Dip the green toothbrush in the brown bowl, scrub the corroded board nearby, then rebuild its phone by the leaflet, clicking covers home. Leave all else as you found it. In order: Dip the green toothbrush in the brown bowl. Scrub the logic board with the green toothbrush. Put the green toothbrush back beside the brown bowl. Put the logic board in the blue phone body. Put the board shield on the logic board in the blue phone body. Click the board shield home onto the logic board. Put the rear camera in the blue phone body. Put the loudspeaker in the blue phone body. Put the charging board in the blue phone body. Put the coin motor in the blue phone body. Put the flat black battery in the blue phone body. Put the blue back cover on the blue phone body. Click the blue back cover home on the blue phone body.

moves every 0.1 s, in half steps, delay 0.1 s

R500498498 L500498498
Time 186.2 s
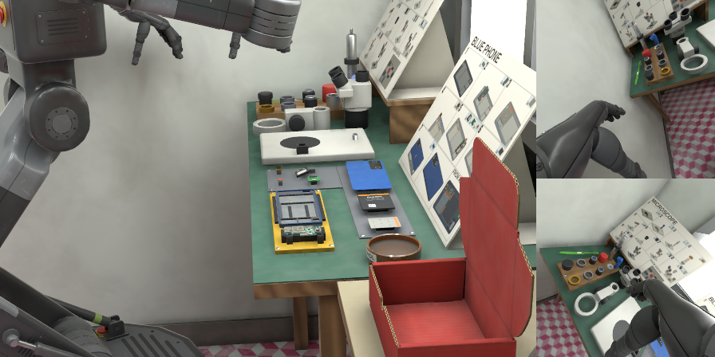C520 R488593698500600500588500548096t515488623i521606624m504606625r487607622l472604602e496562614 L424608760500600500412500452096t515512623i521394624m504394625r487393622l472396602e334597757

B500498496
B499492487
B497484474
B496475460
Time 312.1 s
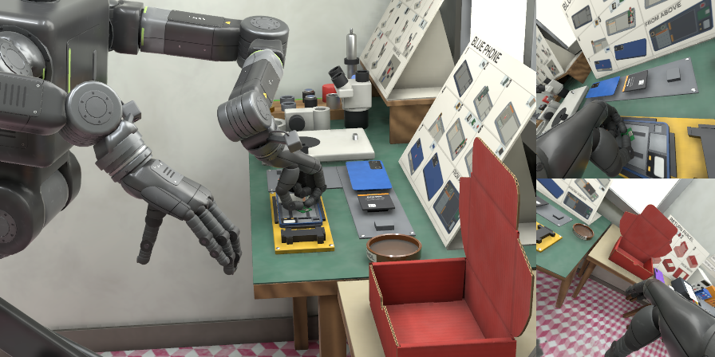C520 R467617488500600500599500485096t515488623i521606624m504606625r487607622l472604602e372545466 L507645589500600500423500437000t518462606i518443607m506456574r490460566l479461560e492581650

L491498494500488500500e502490478
L493498495500488500500t500501500e499488480
L493498495500488500500e499490480
L496498497500492500500e500492486
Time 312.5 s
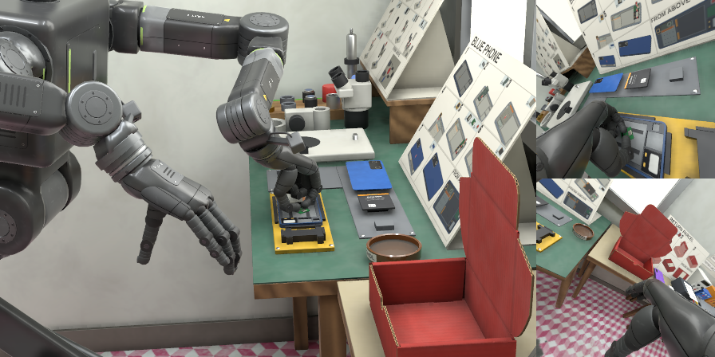C520 R467617488500600500599500485096t515488623i521606624m504606625r487607622l472604602e372545466 L505645588500600500428500431000t517463606i518443607m506456574r490460566l479461560e492579646

hold
L500498502
hold
hold
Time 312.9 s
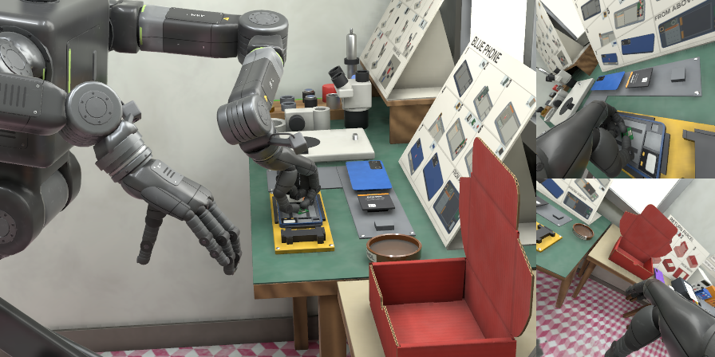C520 R467617488500600500599500485096t515488623i521606624m504606625r487607622l472604602e372545466 L505645587500600500430500428000t518464606i518443607m506456574r490460566l479461560e492578645

L498490502
L498484502
hold
L500494502
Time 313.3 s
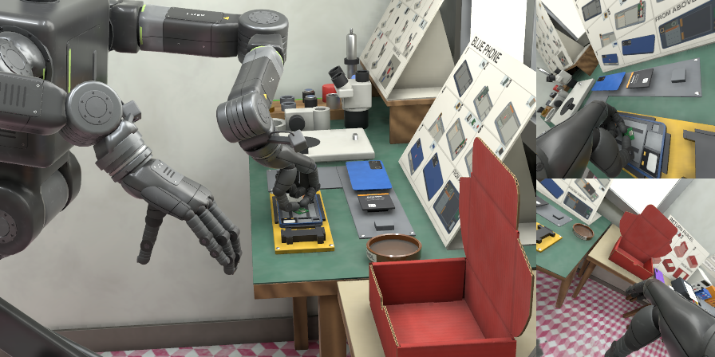C520 R467617488500600500599500485096t515488623i521606624m504606625r487607622l472604602e372545466 L505643587500600500430500428000t518464606i518443607m506456574r490460566l479461560e492577645

hold
hold
hold
hold
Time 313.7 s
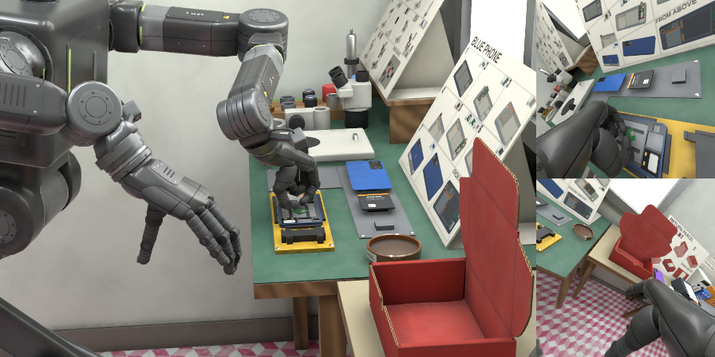C520 R467617488500600500599500485096t515488623i521606624m504606625r487607622l472604602e372545466 L505643587500600500430500428000t518464606i518443607m506456574r490460566l479461560e492577645

L497488504t500506500i499494500e500488500
L495482505t500511501i499489500e502478500
L495482505i499490500e502478500
hold
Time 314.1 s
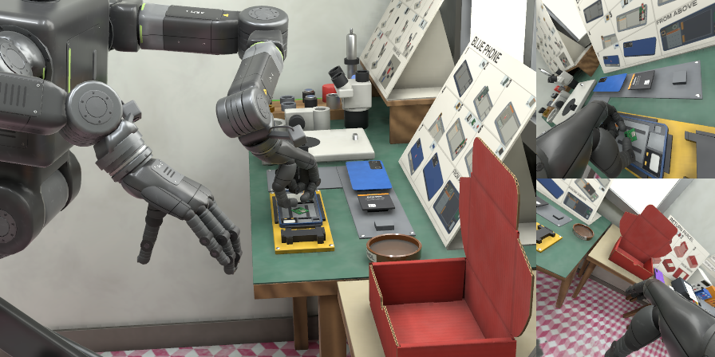C520 R467617488500600500599500485096t515488623i521606624m504606625r487607622l472604602e372545466 L505641587500600500430500428007t518469606i518437607m506456574r490460566l479461560e492575645

Lt500502499
hold
hold
hold
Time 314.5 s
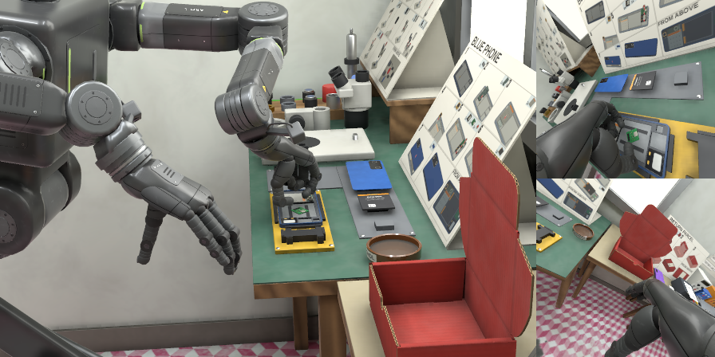C520 R467617488500600500599500485096t515488623i521606624m504606625r487607622l472604602e372545466 L504640588500600500430500428015t518474606i517432608m506456574r490460566l479461560e492574645

L502504502500506500500
L504510503500514500500
L504514503500516500500
L504512503500514500500
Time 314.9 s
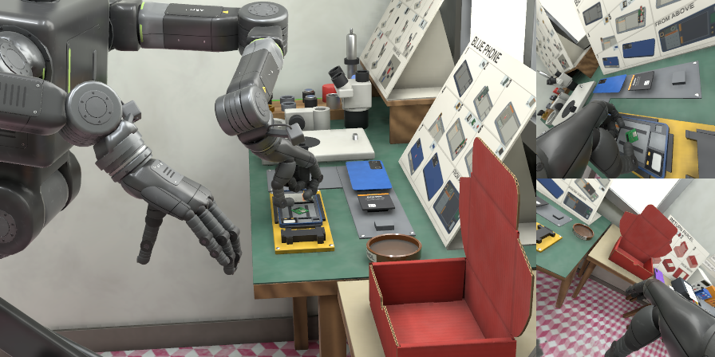C520 R467617488500600500599500485096t515488623i521606624m504606625r487607622l472604602e372545466 L505642588500600500427500432015t518474606i517431608m506456574r490460566l479461560e492574646

L502508502
L499502504498504500500
hold
hold
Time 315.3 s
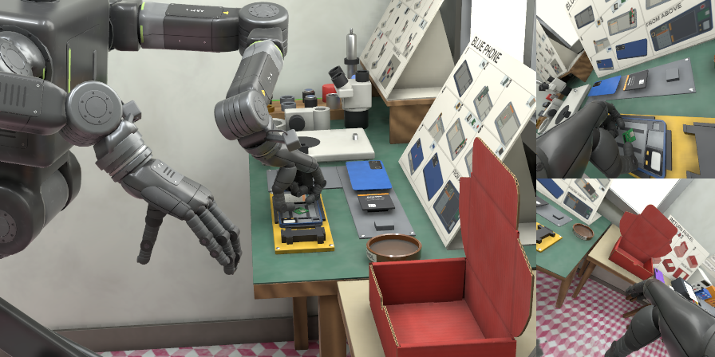C520 R467617488500600500599500485096t515488623i521606624m504606625r487607622l472604602e372545466 L505643588500600500423500436015t518474606i517431608m506456574r490460566l479461560e492574647

hold
hold
L500502502
L500506502
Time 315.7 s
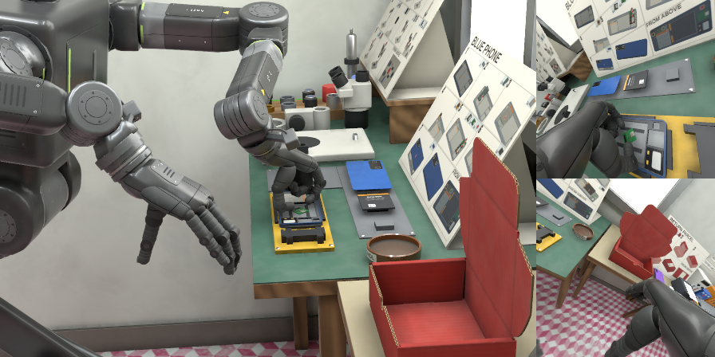C520 R467617488500600500599500485096t515488623i521606624m504606625r487607622l472604602e372545466 L505643588500600500423500436015t518474606i517431608m506456574r490460566l479461560e492574647

L500508502
L498506502
hold
hold
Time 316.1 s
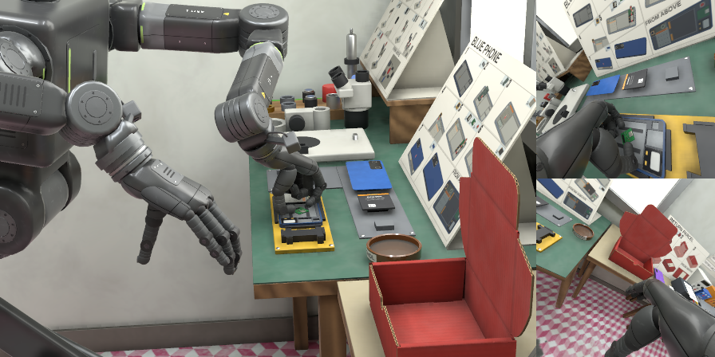C520 R467617488500600500599500485096t515488623i521606624m504606625r487607622l472604602e372545466 L506645588500600500423500436015t518474606i517432607m506456574r490460566l479461560e492575647

Lt499501500
L500500502
Lt499501501
hold
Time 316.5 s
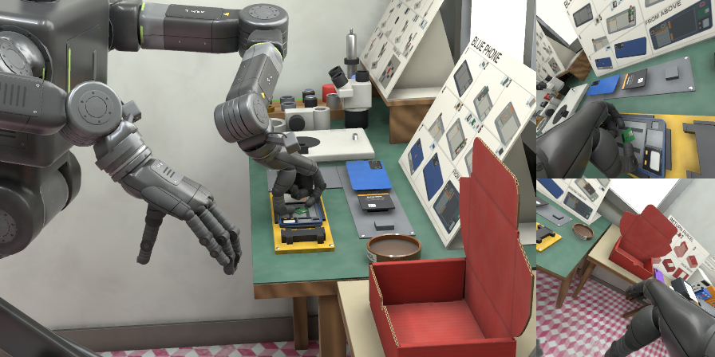C520 R467617488500600500599500485096t515488623i521606624m504606625r487607622l472604602e372545466 L505645588500600500423500436016t517475606i517432607m506456574r490460566l479461560e492575647

hold
hold
Li499500501
hold
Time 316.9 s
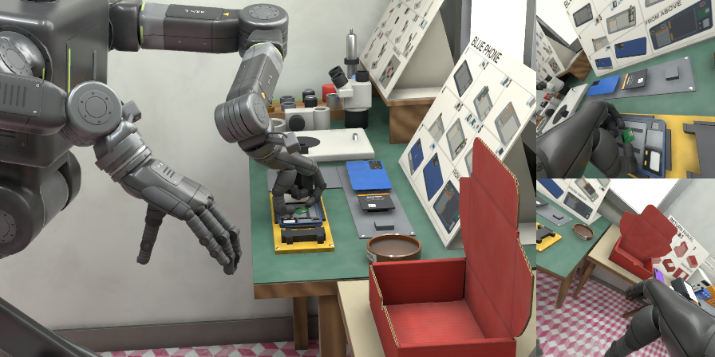C520 R467617488500600500599500485096t515488623i521606624m504606625r487607622l472604602e372545466 L505645588500600500423500436016t517475607i517432607m506456574r490460566l479461560e492575647

hold
Lt499500500
hold
Li500499500
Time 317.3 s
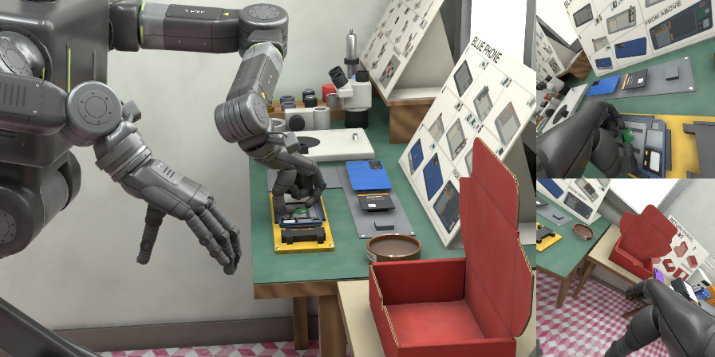C520 R467617488500600500599500485096t515488623i521606624m504606625r487607622l472604602e372545466 L505645588500600500423500436016t517475607i517432608m506456574r490460566l479461560e492575647

hold
hold
hold
L500496502
